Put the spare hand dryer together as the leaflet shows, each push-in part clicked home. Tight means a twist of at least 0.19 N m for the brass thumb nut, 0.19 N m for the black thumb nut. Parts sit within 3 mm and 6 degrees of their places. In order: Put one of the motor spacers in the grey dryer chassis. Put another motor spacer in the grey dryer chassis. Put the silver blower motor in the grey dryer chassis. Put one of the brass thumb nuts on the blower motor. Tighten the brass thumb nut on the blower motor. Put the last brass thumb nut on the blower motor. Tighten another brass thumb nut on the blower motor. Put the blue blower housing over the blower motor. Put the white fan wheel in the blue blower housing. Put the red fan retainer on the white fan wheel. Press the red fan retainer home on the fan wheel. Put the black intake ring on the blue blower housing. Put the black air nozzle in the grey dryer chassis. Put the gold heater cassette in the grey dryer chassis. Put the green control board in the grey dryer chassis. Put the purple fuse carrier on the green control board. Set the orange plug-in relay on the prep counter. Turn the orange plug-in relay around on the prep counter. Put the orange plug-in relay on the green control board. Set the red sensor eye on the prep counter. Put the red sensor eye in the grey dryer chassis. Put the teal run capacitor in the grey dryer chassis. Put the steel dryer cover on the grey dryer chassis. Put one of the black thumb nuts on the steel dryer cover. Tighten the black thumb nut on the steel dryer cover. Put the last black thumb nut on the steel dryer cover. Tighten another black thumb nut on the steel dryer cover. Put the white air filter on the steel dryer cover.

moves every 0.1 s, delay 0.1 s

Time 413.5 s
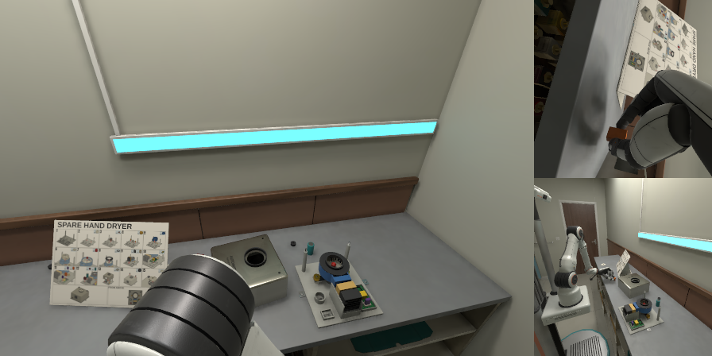C528 R435685353534552579411491545006t522547677i522586678m510564589r486561580l469560572e483555279

R499504505500503500500t501507498m499499502
R498506506500503500500
R499505504500502500500
R500504501
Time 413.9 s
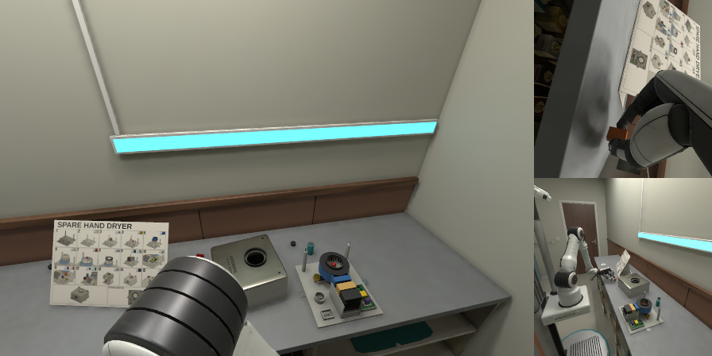C528 R434686354536552578412491547006t522547677i522586678m509563592r486560582l469559574e481557280

R500504500
R501503500
hold
hold
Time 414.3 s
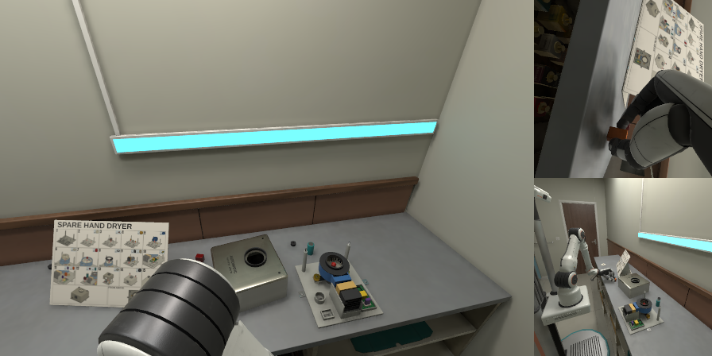C528 R434688355537551577413491548006t522547676i522586678m509563592r486560582l469559574e479558280

Rt500504499i501495499
Rt500501500i500498500
Rt500499500i500501500
R501500500t500499500
Rt501498500i500502500
Rt500497500i499502500
Rt500495500i499505500m500499502r500499502l500499502
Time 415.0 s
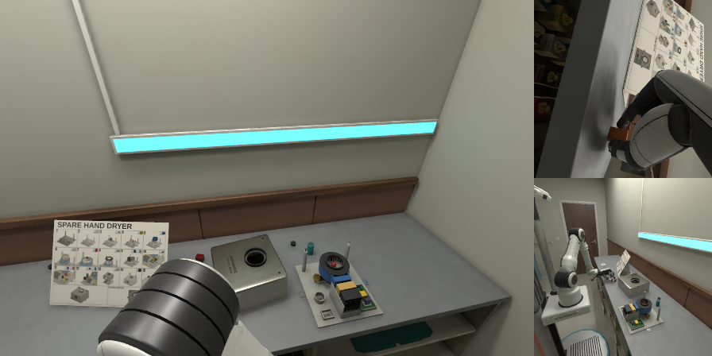C528 R434689355537552577413491548009t522545677i522589679m509563592r486560582l469559574e479558280

Rm500500503r500500504l500500504
Rt500497500m500497506r500500505l500500505
Rm500497506r500500505l501498507
Rm500498506
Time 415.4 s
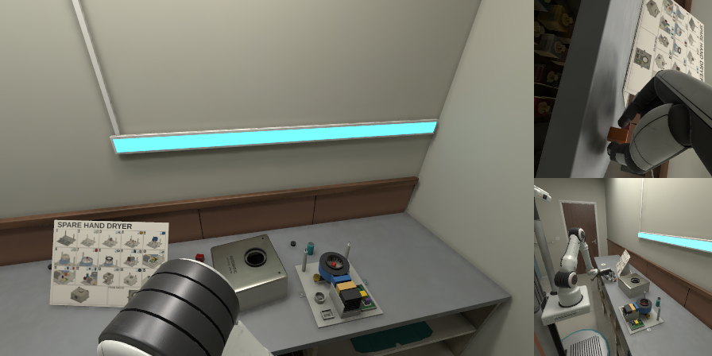C528 R434689355537552577413491548015t521540677i521593679m509560598r486560588l469557580e479558280

Rr500500503l501498504
Rm500501503r500500503
Rm500501502r500499502
Rm500501502r500499502
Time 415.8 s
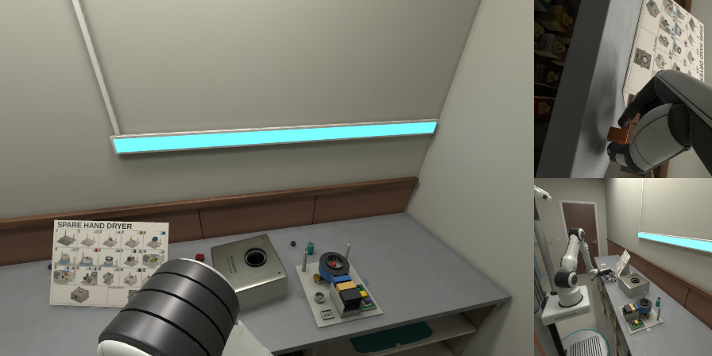C528 R434688355537552577413491548015t521540677i521594679m509559602r486559591l469555584e479558280

Rm500501502
Rr500499502
R501498500t500498500i500501499m500501502
R501492500t500496500i500503499m499501502r500499501
R501484499t500496500
R501474499500501502500
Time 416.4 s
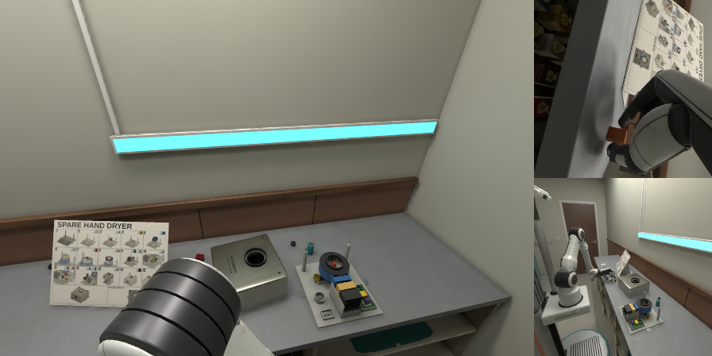C528 R434687355537551577413491548018t521538677i522595678m509561605r486557594l469555584e480557280

R501468500500502504500
R501474501499503506500
R502487501499504508500
R501493501499505508500
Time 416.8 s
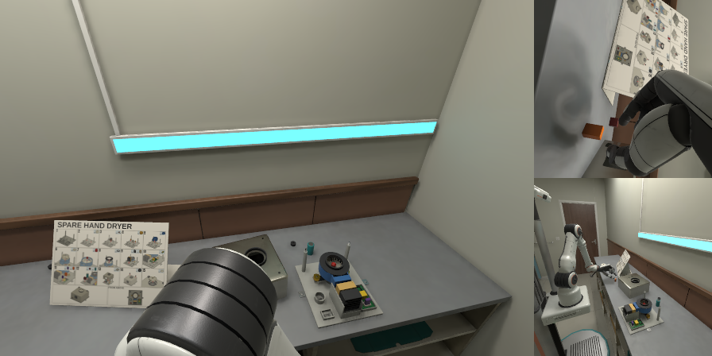C528 R434676355536554576414486550022t521536677i522596678m509561606r486557594l469555584e489551277

R501494500499505508500
R501495500499505509500
R502497500499504509500i500501500
R502498501499504508500
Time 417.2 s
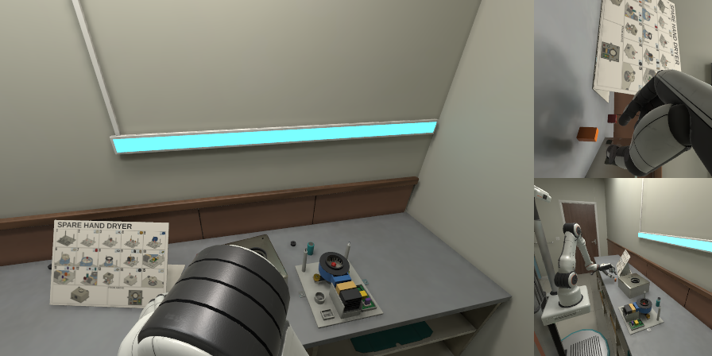C528 R434674355534560572421476556022t521536677i522596678m509561606r486557594l469555584e491550277

R501498501499505508500
R501498500499505508500
R501498500498505508500
R502498500498505508500
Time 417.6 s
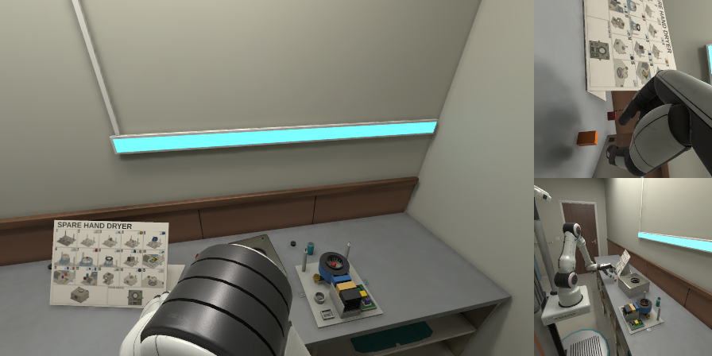C528 R434674355531566569428468562022t521536677i522597678m508561606r486557594l469555584e492549277

R501498501499505508500
R501499501499506508500
R502499500498506508500
R502499500498505507500
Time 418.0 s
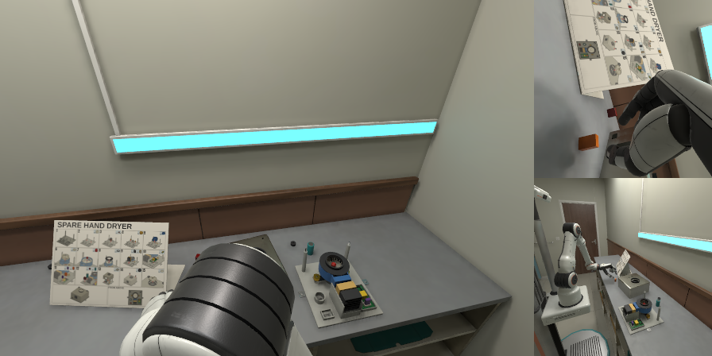C528 R434674355527571565438461568022t521536677i522597678m508561606r486557594l469555584e492549277

R502498501498505507500
R501499501498506508500
R501499500498506508500
R502499500498506507500
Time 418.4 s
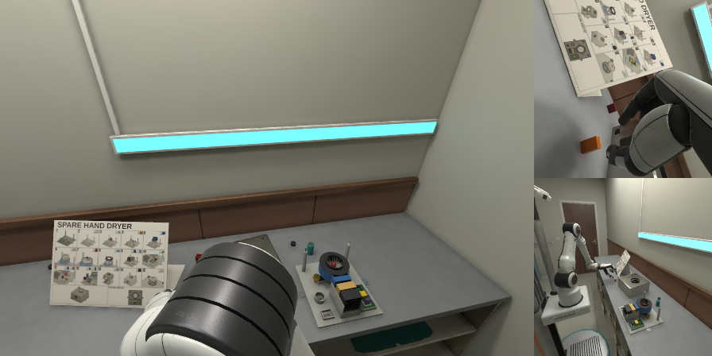C528 R434674355524576560449457575022t521536677i522597678m508561606r486557594l469555584e493549277

R502498501498506507500
R501498501498506507500
R501498500498506507500
R502499500497507507500
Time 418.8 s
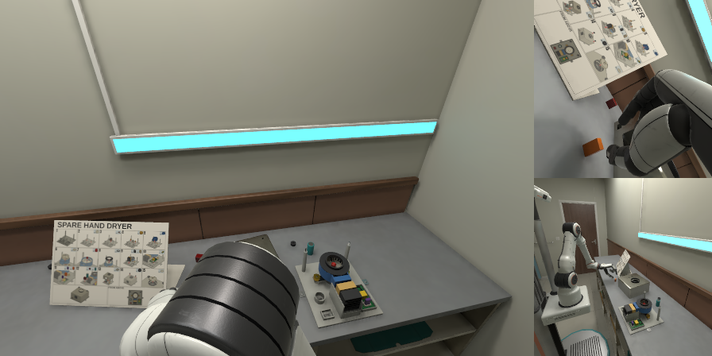C528 R434673355520581556461454580022t521536677i522597678m508561606r486557594l469555584e493549277

R502499501497506506500
R501499501499504503500
R501499500500501501500
hold
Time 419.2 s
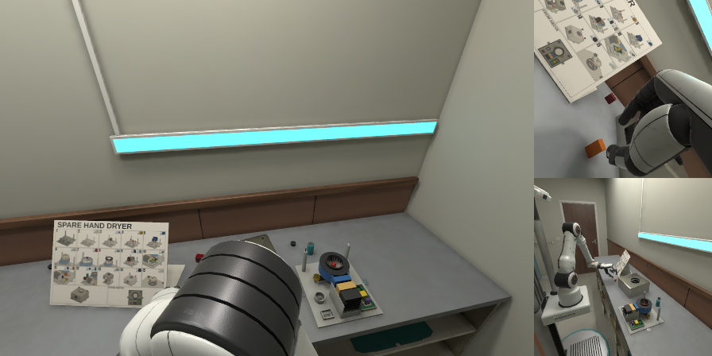C528 R434674355518584551472454584022t521536677i522597678m508561606r486557594l469555584e493549277

hold
R501499500499503503500
R501499500498506506500
R501498501497507507500
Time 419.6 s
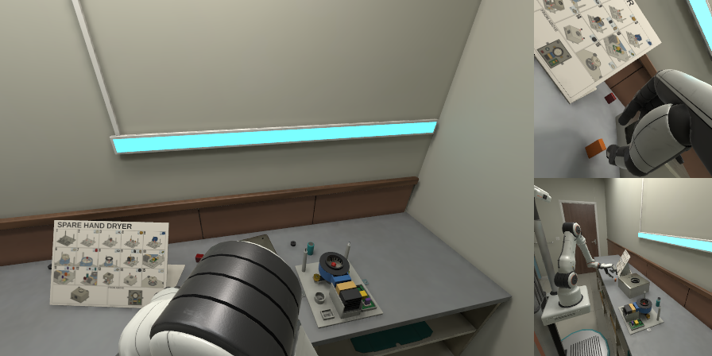C528 R434674355517585551475454585022t521536677i522597678m508561606r486557594l469555584e494549277

R502498501497507507500
R502499501497507506500
R502499501497506506500
R502498501497507506500
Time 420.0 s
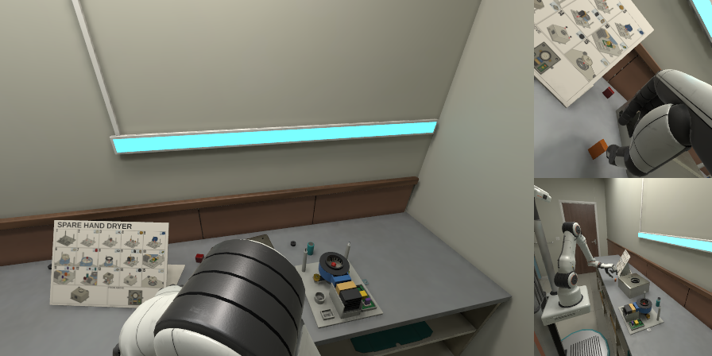C528 R434674355513588545488456589022t521536677i522597678m508561606r486557594l469555584e494548277

R501498500497507506500
R501499500497507506500
R502499500497507506500
R502499501496507505500
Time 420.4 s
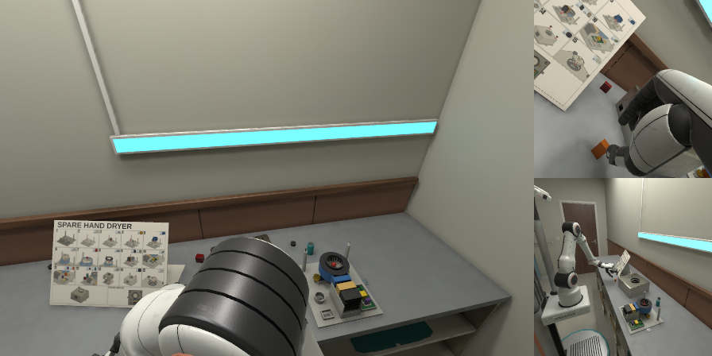C528 R435673355508592539504460592022t521536677i522597678m508561606r486557594l469555584e495548277

R501499501496507505500
R501499501496507505500
R502499500497507505500
R502498501497507506500
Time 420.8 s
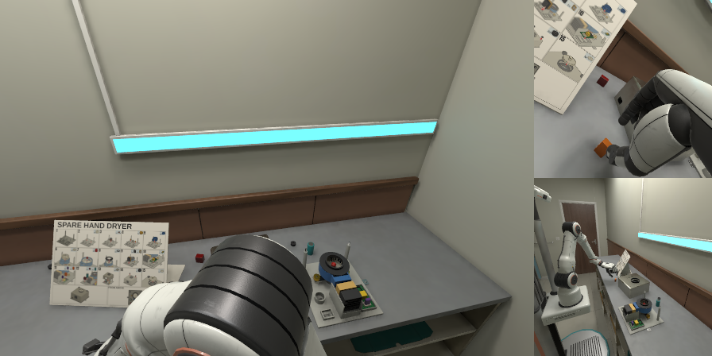C528 R435674355505594534515466593022t521536677i522597678m508561606r486557594l469555584e496548278

R502498501496507506500
R502499501496507505500
R501499500496508504500
R501499501496508504500
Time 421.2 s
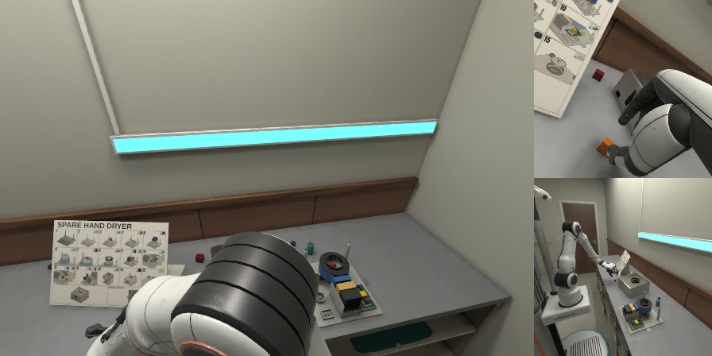C528 R435673355501596528528473592022t521536677i522597678m508561606r486557594l469555584e497547278

R502499501496507505500
R502499501496507505500
R501498501495507504500
R501498501495507504500
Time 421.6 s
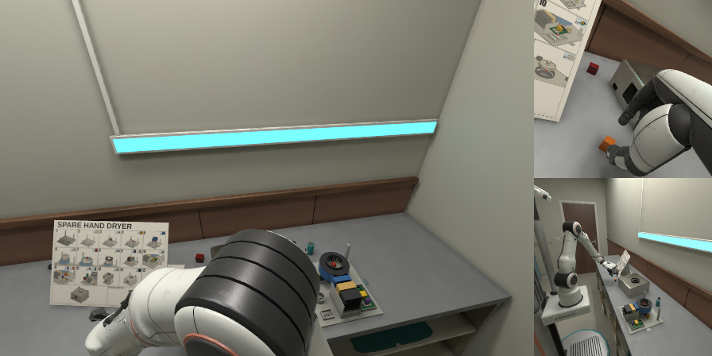C528 R435673355496597522541481589022t521536677i522597678m508561606r486557594l469555584e497547279

R502499500496508504500
R502503500496507504500
R502506500496506503500
R501504501
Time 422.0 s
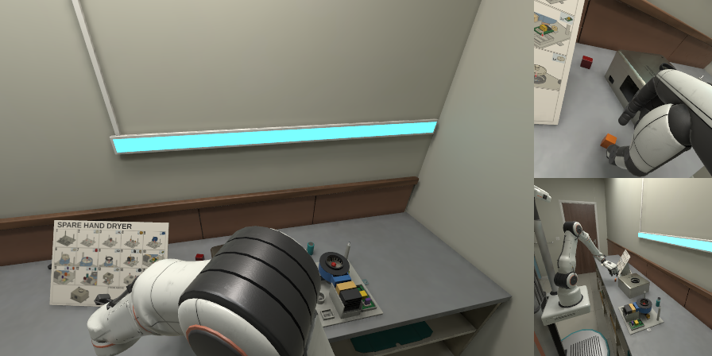C528 R435675355492598516552491585022t521536677i522597678m508561606r486557594l469555584e497548281

hold
hold
hold
R503505503500504500500
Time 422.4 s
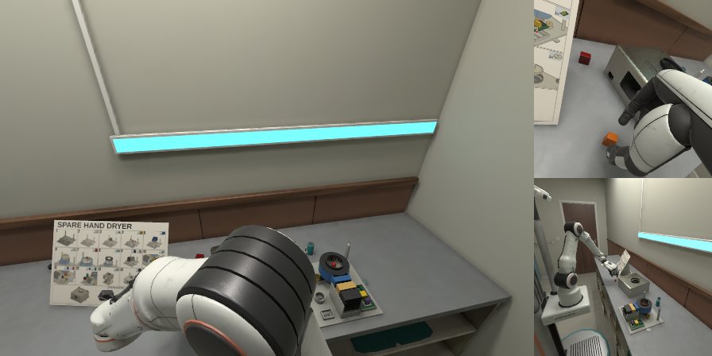C528 R435675355492599515554492584022t521536677i522597678m508561606r486557594l469555584e497548281

R504510506500508500500
R503514505500506500500
R502513502500503500500
R502510500
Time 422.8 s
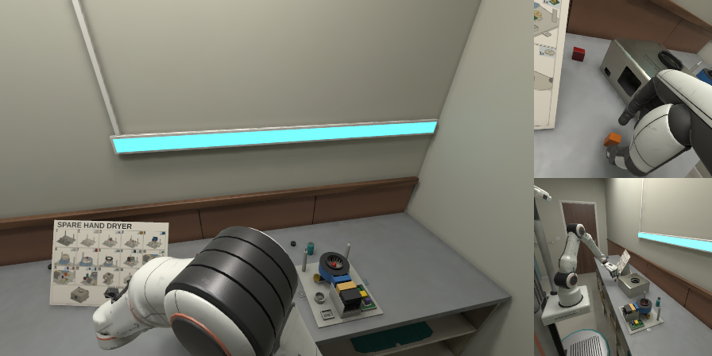C528 R436680357493599515560492579022t521536677i522597678m508561606r486557594l469555584e493550283

R501507500
R501504499
hold
hold
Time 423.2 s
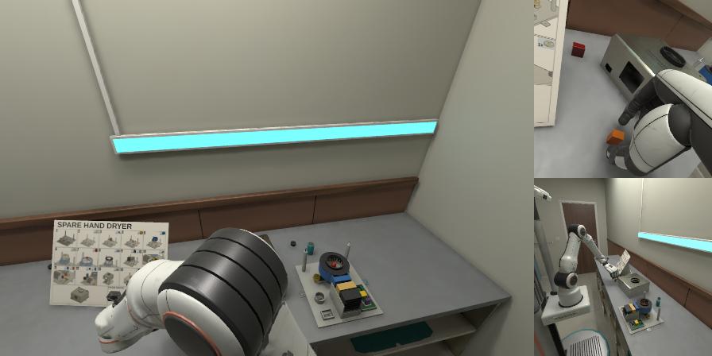C528 R436683357493599515561492579022t521536677i522597678m508561606r486557594l469555584e491552285

hold
Rt500505500i499497500
R501499500
Rt500505500i499497500
Rt500504500i500496500m500501500
Rt500504500i500496500
